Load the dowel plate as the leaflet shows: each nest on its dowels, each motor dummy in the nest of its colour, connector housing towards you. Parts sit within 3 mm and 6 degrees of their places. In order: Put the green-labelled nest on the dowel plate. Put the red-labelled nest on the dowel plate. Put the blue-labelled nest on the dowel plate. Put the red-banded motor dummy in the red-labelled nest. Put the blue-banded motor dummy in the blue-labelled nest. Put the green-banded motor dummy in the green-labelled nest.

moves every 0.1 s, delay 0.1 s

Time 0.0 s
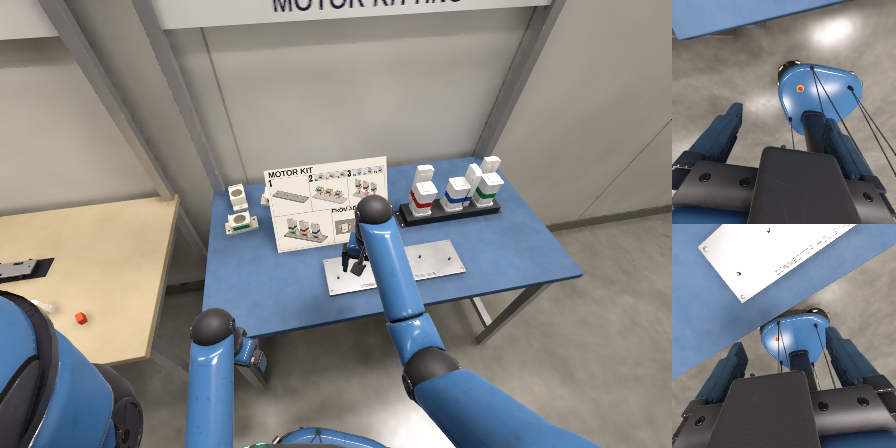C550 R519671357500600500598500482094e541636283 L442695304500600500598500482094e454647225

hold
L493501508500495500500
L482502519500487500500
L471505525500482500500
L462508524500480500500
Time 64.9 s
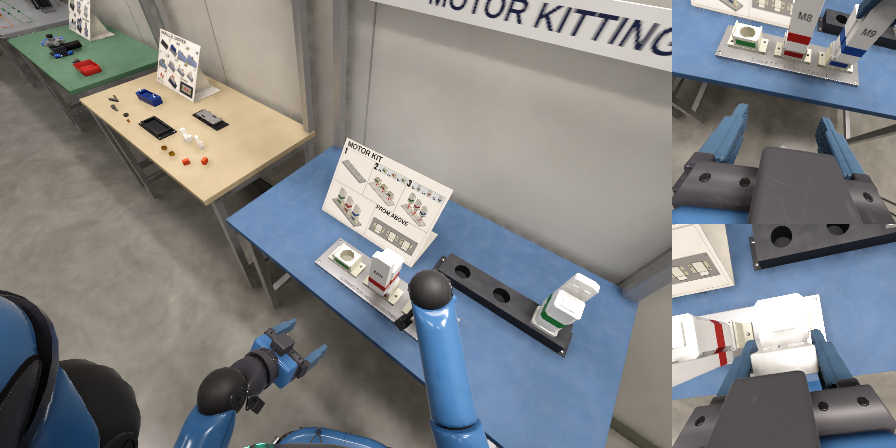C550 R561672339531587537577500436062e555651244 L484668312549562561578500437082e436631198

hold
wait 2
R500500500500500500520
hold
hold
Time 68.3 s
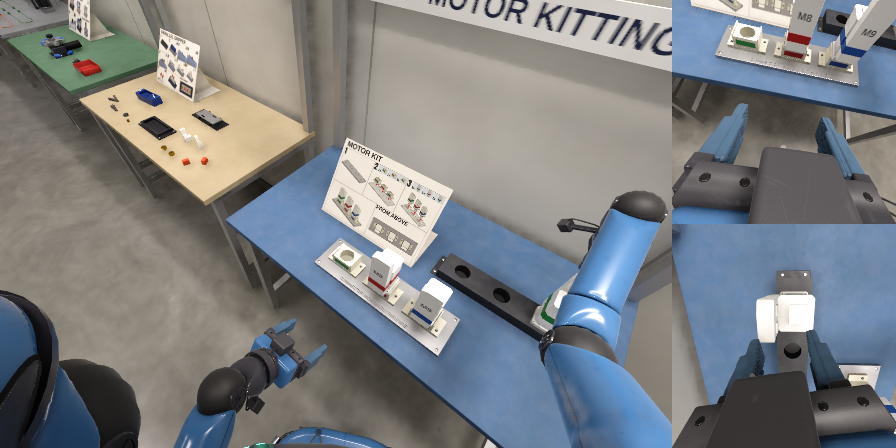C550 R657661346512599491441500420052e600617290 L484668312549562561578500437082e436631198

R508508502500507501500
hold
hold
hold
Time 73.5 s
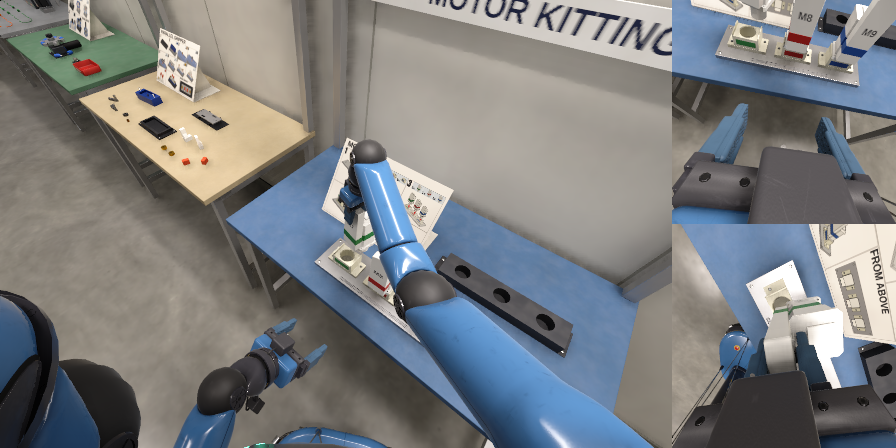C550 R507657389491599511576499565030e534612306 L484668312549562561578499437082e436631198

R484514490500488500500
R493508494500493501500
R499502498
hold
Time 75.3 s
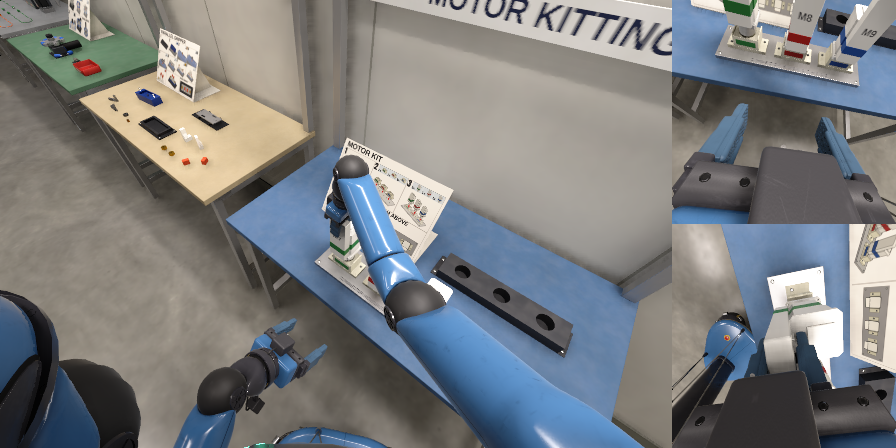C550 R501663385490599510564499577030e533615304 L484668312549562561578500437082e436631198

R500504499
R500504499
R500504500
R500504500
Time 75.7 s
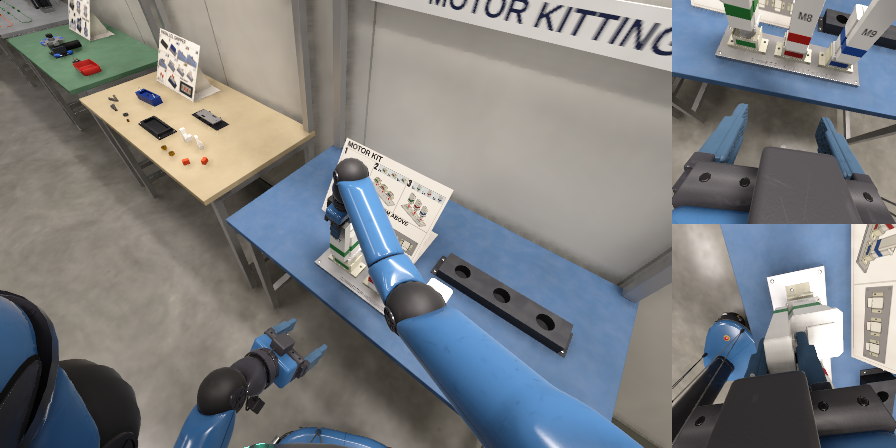C550 R501666385490599510564499577030e533615304 L484668312549562561578499437082e436631198

R500504499
R500504499
R500504500
R500503500
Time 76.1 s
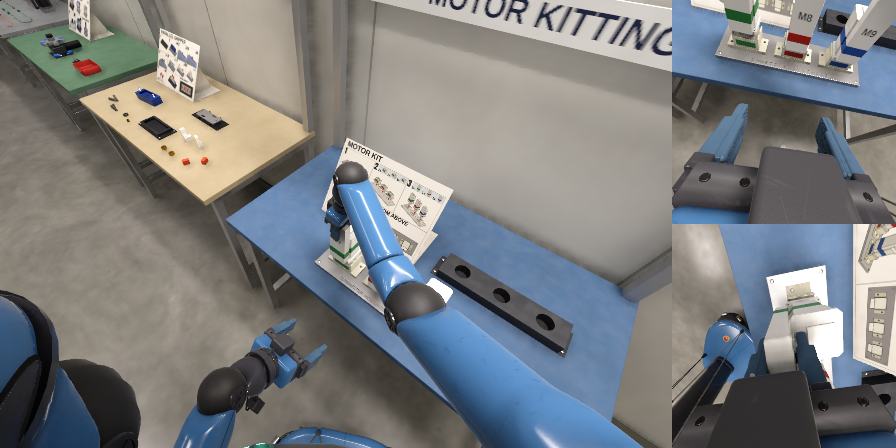C550 R501668385490599510564499577030e533615304 L484668312549562561578499437082e436631198

R500503500
R500504499
R500504499
R500504500
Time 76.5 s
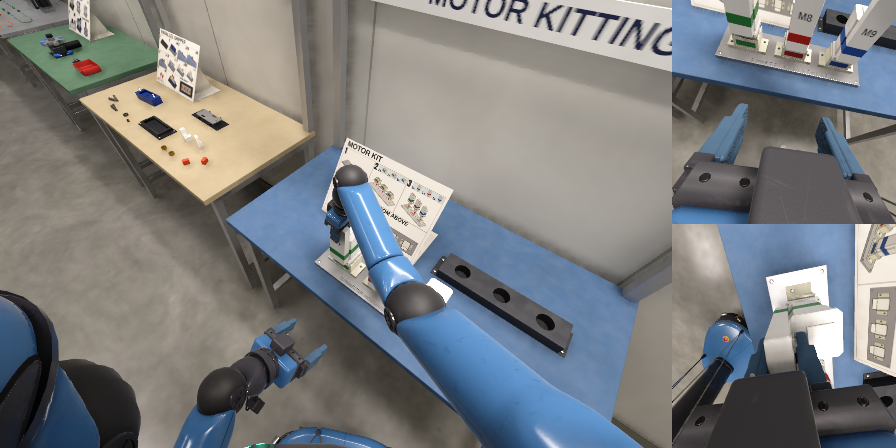C550 R501670385490599510564499577030e533615304 L484668312549562561578499437082e436631198

R500503500
R500503500
R500504499
R500503499
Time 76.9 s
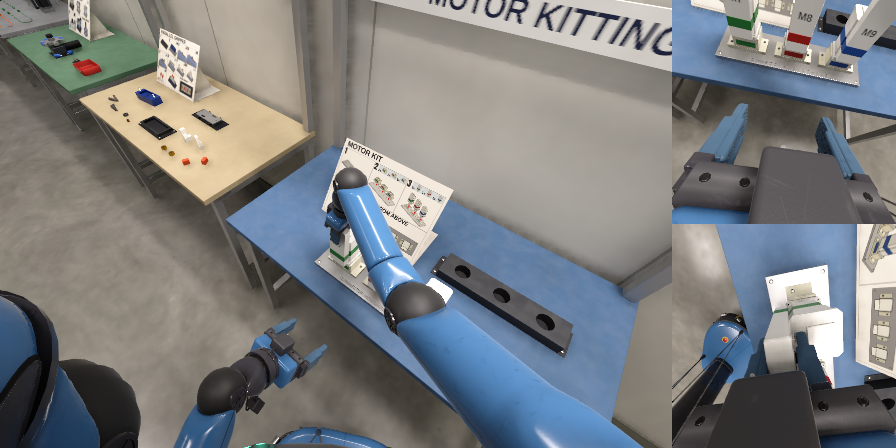C550 R501672385490599510564499577030e533615304 L484668312549562561578499437082e436631198

hold
hold
hold
R501501500500499500522
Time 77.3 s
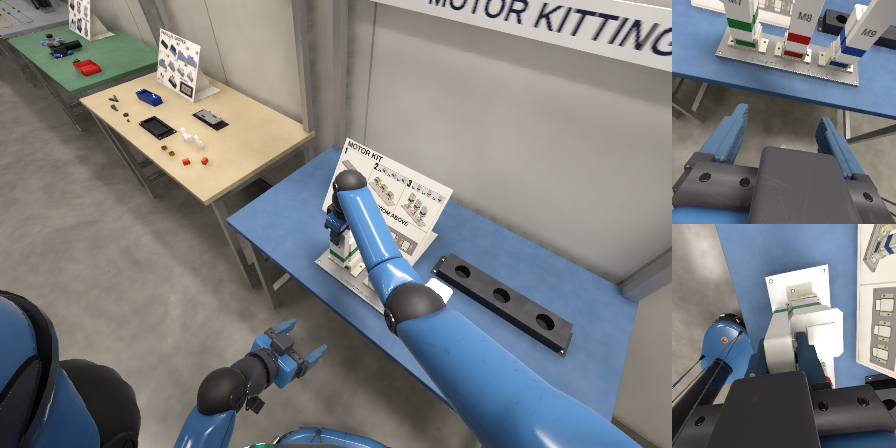C550 R501673385490599510564498577030e533616304 L484668312549562561578500437082e436631198

hold
hold
hold
R500497500
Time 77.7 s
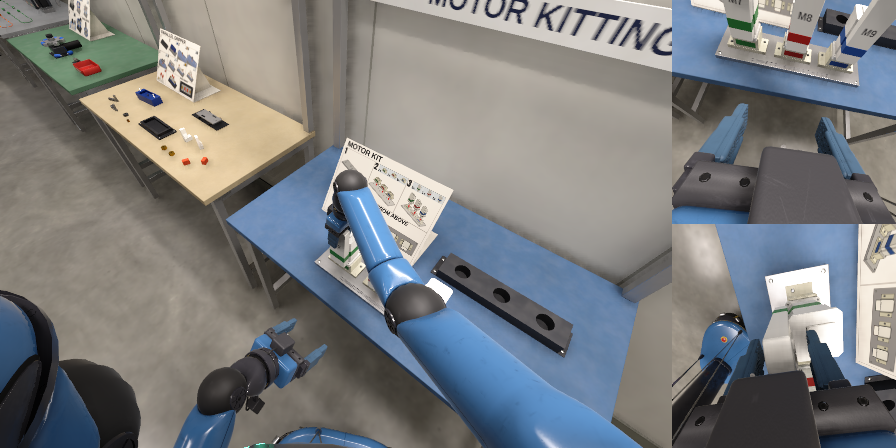C550 R501673385490599510564499577052e533616304 L484668312549562561578500437082e436631198

R500485499
R501470499
R502458498
R506454499
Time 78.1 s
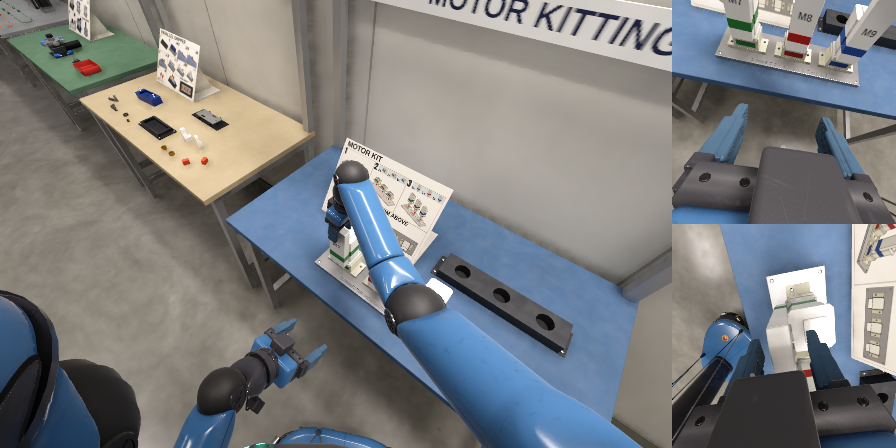C550 R502661385490599510564498577052e533616304 L484668312549562561578499437082e436631198

R520460506499499500500
R534468514498498500500
R541473518497498500500
R542474518498498500500
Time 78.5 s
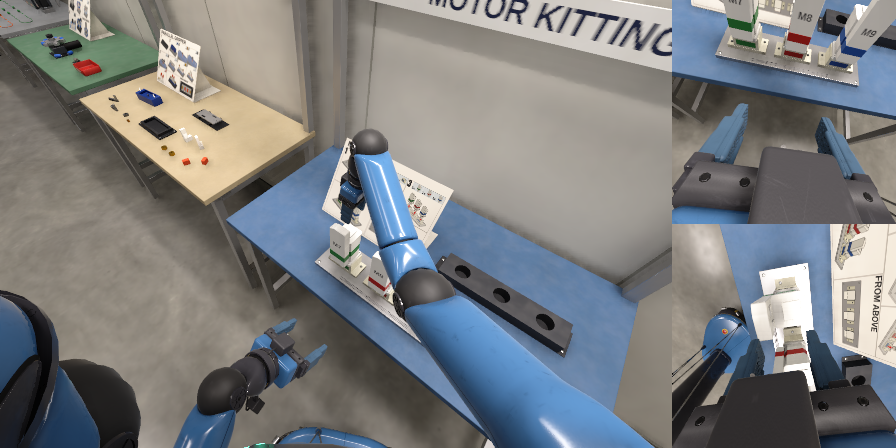C550 R515646390490599508562500579052e538609310 L484667312549562561578499437082e436631198

R541473517498498500500
R539472516498497500500
R537471516
R535473515499498499500
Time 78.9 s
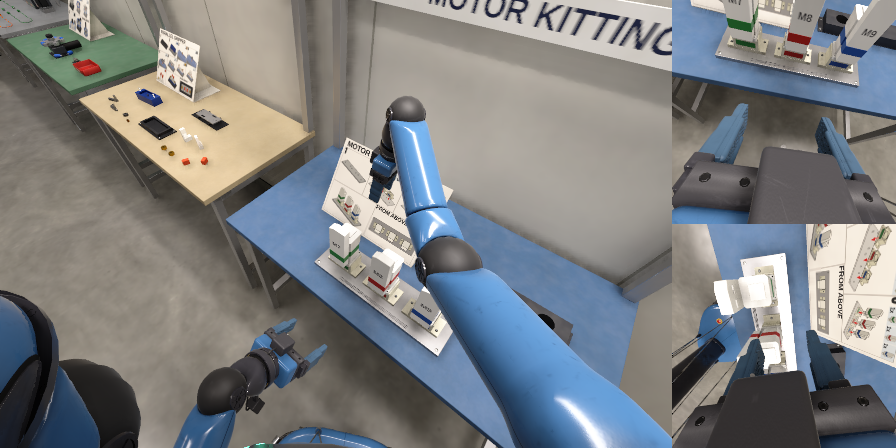C550 R534632398489599505559502581052e547597318 L484668312549562561578500437082e436631198

R530478512
R523483510
R512491506500500500500
hold
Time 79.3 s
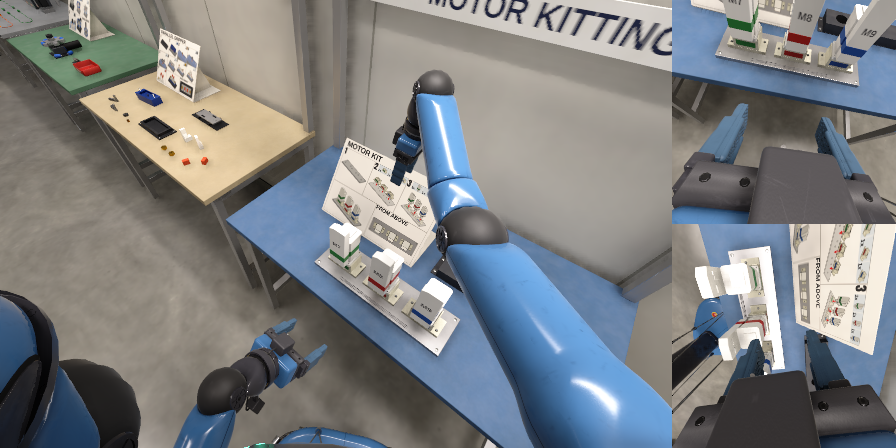C550 R542626402490599504558503581052e552587322 L484668312549562561578500437082e436631198

hold
hold
hold
hold
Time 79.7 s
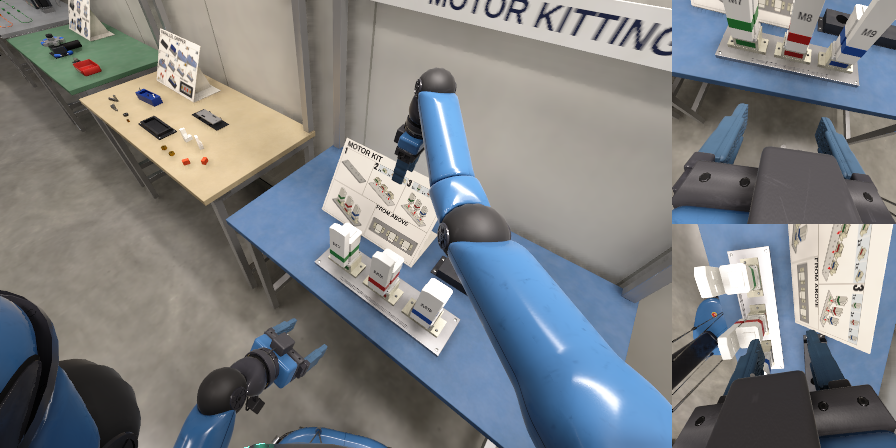C550 R542626402490599504558503581052e552587322 L484668312549562561578499437082e436631198

hold
hold
hold
hold
hold
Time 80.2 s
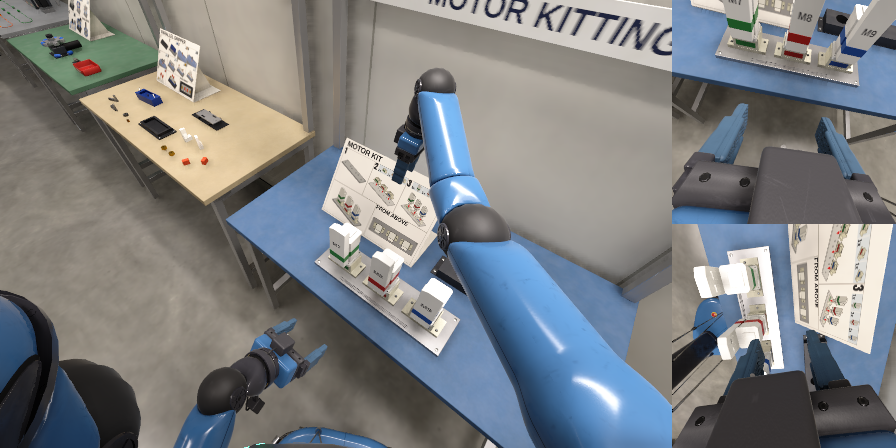C550 R542626402490599504558503581052e552587322 L484668312549562561578500437082e436631198

hold
hold
hold
hold
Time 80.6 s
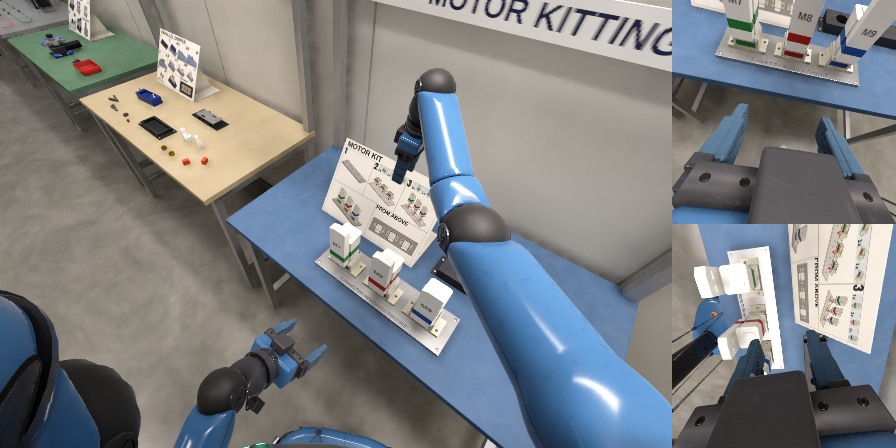C550 R542626402490599504558503581052e552587322 L484668312549562561578500437082e436631198

hold
hold
hold
hold
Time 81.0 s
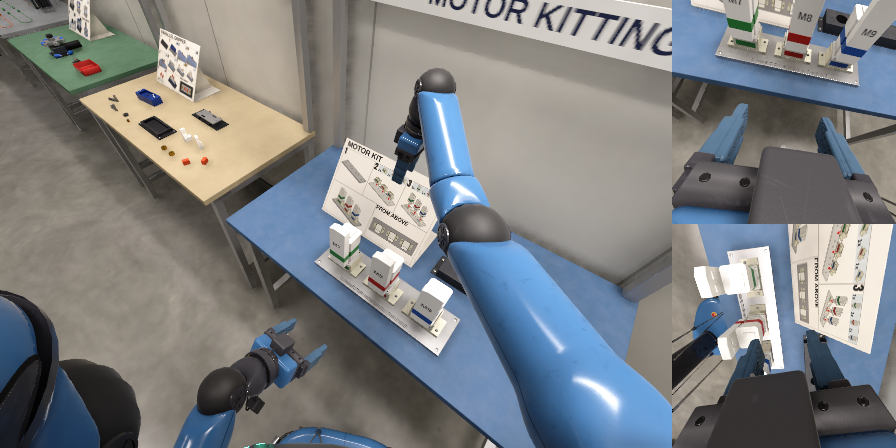C550 R542626402490599504558503581052e552587322 L484668312549562561578500437082e436631198

done
